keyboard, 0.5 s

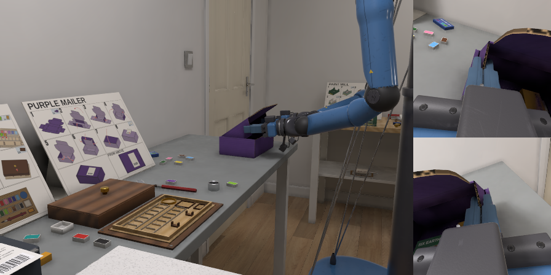R 258 245 1657, -85 10 52, 53 10 84, 6. L 162 247 1472, -91 11 41, 40 -10 91, 5. Base. Camera 361, 0 19 98, 100 0 0

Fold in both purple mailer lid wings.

R> z25 L> z25
